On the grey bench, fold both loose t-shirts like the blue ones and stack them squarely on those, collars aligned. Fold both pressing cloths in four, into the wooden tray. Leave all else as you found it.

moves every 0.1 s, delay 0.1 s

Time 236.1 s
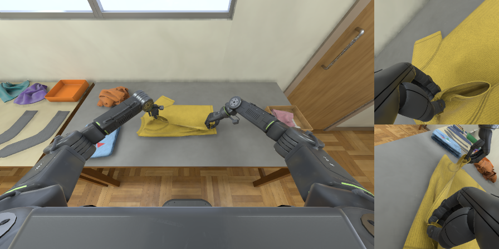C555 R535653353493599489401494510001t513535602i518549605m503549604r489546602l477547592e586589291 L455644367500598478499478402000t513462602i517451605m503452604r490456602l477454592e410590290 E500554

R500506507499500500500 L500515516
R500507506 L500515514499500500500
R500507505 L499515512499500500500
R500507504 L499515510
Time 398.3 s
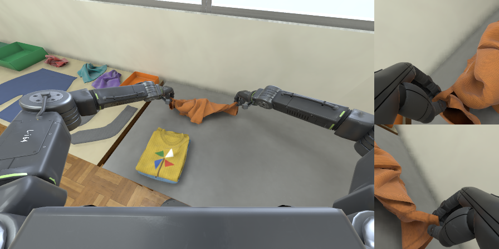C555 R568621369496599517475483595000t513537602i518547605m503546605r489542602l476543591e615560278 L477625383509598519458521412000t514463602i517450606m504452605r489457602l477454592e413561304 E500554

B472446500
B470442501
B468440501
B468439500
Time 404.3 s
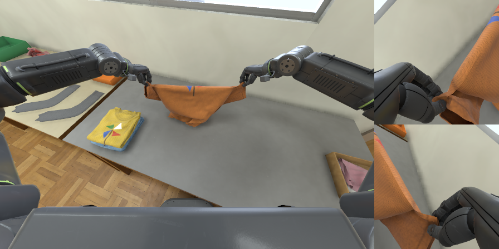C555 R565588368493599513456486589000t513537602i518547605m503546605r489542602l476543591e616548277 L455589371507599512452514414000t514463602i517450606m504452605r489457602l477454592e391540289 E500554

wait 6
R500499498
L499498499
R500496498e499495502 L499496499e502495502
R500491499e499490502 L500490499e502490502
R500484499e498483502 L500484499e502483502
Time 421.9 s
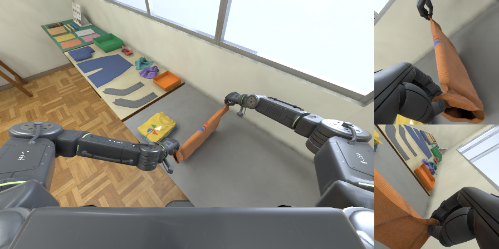C555 R563637386502593538434473570000t513537602i518547605m503546604r489542602l476543591e600575289 L485639310505600507449509415000t513463602i517450606m504452604r489457602l477454592e398575290 E500554

hold
hold
R499501498 L500501499
R499507498e498509501 L500507499e501505502
R499516498e498518501 L500516499e501514502
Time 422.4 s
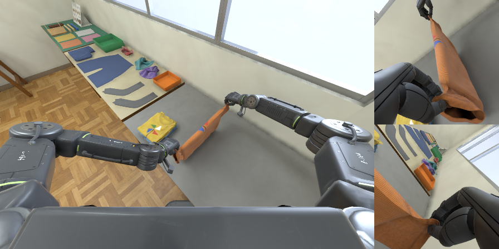C555 R563637386502593538434473570000t513537602i518547605m503546604r489542602l476543591e600575289 L485639310505600507449509415000t513463602i517450606m504452604r489457602l477454592e398575290 E500554

R500525499e497527501 L499526499e501523501
R500530499e496531501 L499531499e501528500
R500529499e497530501 L499530499e501528500
R499528498e497529501 L500528498e501528500
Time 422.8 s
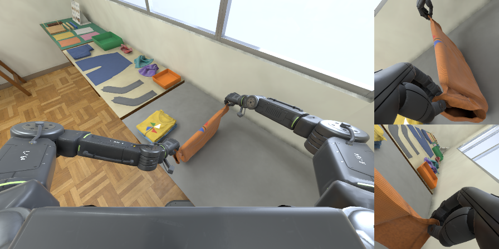C555 R563639386502593538434473570000t513537602i518547605m503546604r489542602l476543591e600576289 L485641310505600507449509415000t513463602i517450606m504452604r489457602l477454592e398576290 E500554

R499524498e498527501 L500525498e500526501
R499524498e498527501 L500525498e500526501
R499522498e499526501 L500523499e500524501
R499518499e501522501 L499518499e499521502
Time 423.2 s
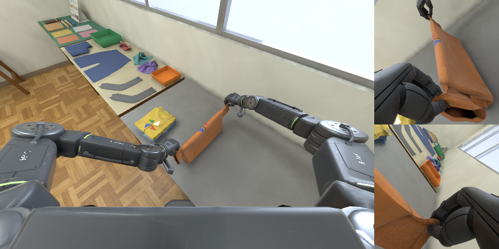C555 R563639386502593538434473570000t513537602i518547605m503546604r489542602l476543591e600575289 L485641310505600507449509415000t513463602i517450606m504452604r489457602l477454592e398575290 E500554

hold
hold
hold
hold
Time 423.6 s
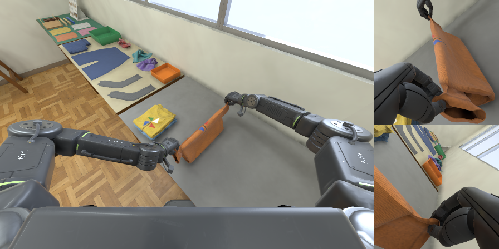C555 R563637386502593538434472570000t513537602i518547605m503546604r489542602l476543591e600575289 L485639310505600507449509415000t513463602i517450606m504452604r489457602l477454592e398575291 E500554

L500500499
hold
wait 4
B499499500
B491492500
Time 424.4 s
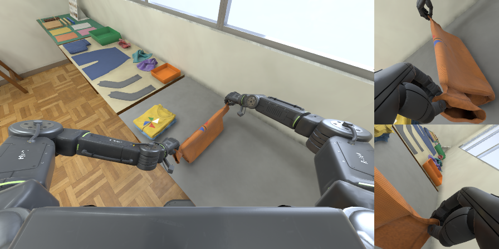C555 R563637386502593538434473570000t513537602i518547605m503546604r489542602l476543591e600575289 L485639310505600507449509415000t513463602i517450606m504452604r489457602l477454592e398575291 E500554

B480481500
B470470501
B464465501
B463464500
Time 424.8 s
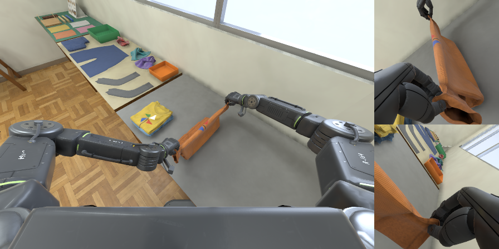C555 R564637385502593538434473570000t513537602i518547605m503546604r489542602l476543591e601574289 L486639309505600507449509415000t513463602i517450606m504452604r489457602l477454592e398575291 E500554

B467469500
B477478501
B489490501
hold
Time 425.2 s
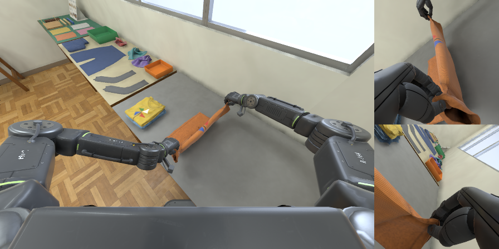C554 R562637388501592538434472570000t513537602i518547605m503546604r489542602l476543591e597575292 L484639311504600508449509415000t513463602i517450606m504452604r489457602l477454592e395575293 E500554

hold
R499499499
hold
hold
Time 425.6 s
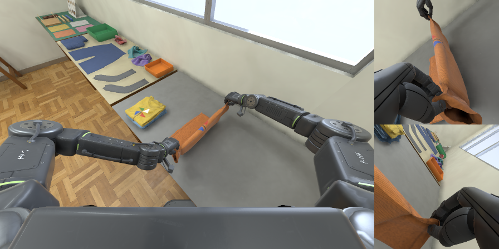C555 R563637386502593538434473570000t513537602i518547605m503546604r489542602l476543591e601575288 L485639310505600507449509415000t513463602i517450606m504452604r489457602l477454592e399574290 E500554

hold
hold
hold
hold
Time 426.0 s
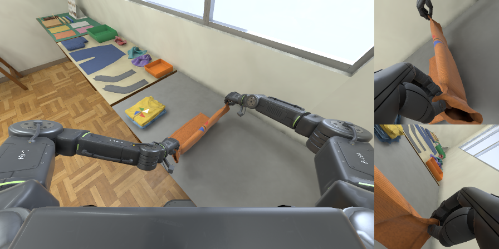C555 R563637386502593538434472570000t513537602i518547605m503546604r489542602l476543591e600575289 L485639310505600507449509415000t513463602i517450606m504452604r489457602l477454592e398575291 E500554

hold
hold
R500502498e499505501 L500503498e500503500
R499509498e499512501 L500510499e500510500
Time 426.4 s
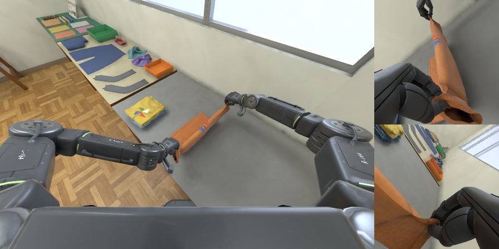C555 R563637386502593538434472570000t513537602i518547605m503546604r489542602l476543591e600575289 L485639310505600507449509415000t513463602i517450606m504452604r489457602l477454592e398575291 E500554

R499519499e498521501 L499520499e500519500
R499527499e497528501 L499528499e501526500
R500532499e496532501 L500533499e501530499
R500529499e497530501 L500530499e501529500
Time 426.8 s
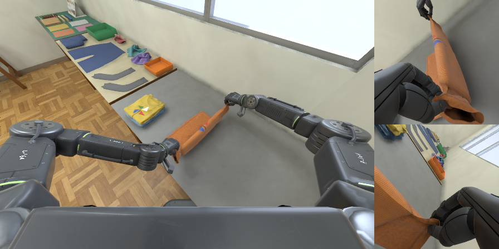C555 R563638386502593538434473570000t513537602i518547605m503546604r489542602l476543591e600576289 L485640310505600507449509415000t513463602i517450606m504452604r489457602l477454592e398575291 E500554

R500527498e498529501 L500527499e500528500
R499526498e499528501 L500526499e500527500
R499526498e498529501 L500527499e500527500
R499524499e498527501 L499525499e500525500
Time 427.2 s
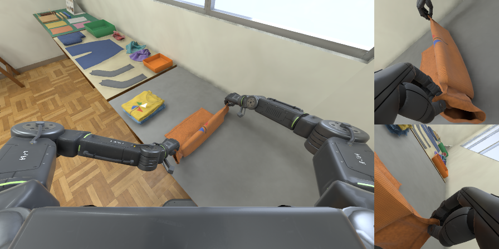C555 R563638386502593538434473570000t513537602i518547605m503546604r489542602l476543591e600575289 L485641310505600507449509415000t513463602i517450606m504452604r489457602l477454592e398575291 E500554

R499523499e499526501 L499523499e500524501
R499519499e501522501 L499519499e499522502
Re501515501 L500512499
hold
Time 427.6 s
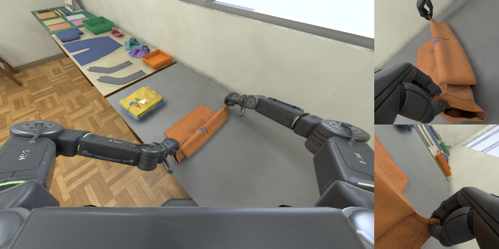C555 R563637386502593538434473570000t513537602i518547605m503546604r489542602l476543591e600574289 L485639310505600507449509415000t513463602i517450606m504452604r489457602l477454592e398574291 E500554

R500500498
hold
hold
hold
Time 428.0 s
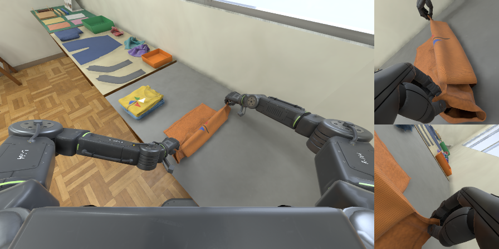C555 R563637386502593538434472570000t513537602i518547605m503546604r489542602l476543591e601575289 L485639310505600507449509415000t513463602i517450606m504452604r489457602l477454592e398575291 E500554

B499499500
B494494500
B484484500
B472474500
B465467500
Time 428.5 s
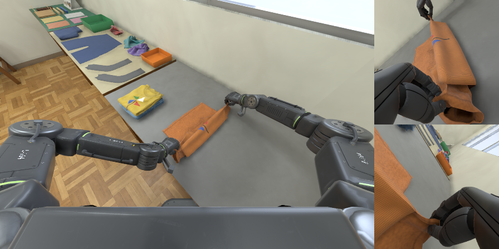C555 R564637385502593537434473570000t513537602i518547605m503546604r489542602l476543591e604574285 L486639309505600507449509415000t513463602i517450606m504452604r489457602l477454592e402574287 E500554

B465467500
B471472500
B481482500
hold
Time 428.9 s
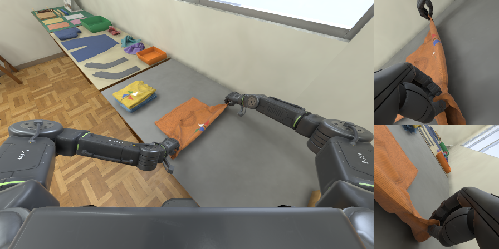C554 R563636387501592538434472570000t513537602i518547605m503546604r489542602l476543591e599575290 L484639311504600508449509415000t513463602i517450606m504452604r489457602l477454592e397575292 E500554

hold
hold
hold
hold
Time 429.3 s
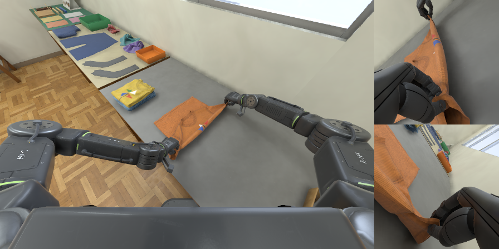C555 R563637386502593538434473570000t513537602i518547605m503546604r489542602l476543591e601575288 L485639310505600507449509415000t513463602i517450606m504452604r489457602l477454592e399574290 E500554

hold
hold
hold
hold
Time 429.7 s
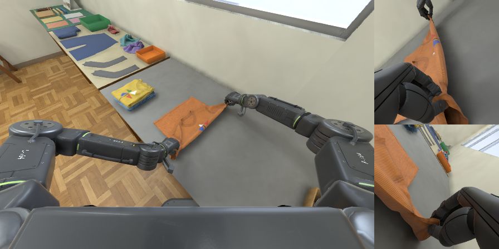C555 R563637386502593538434472570000t513537602i518547605m503546604r489542602l476543591e600575289 L485639310505600508449509415000t513463602i517450606m504452604r489457602l477454592e398575291 E500554

hold
hold
R501501497 L501501497500499500500
R502503496 L502503496500498500500
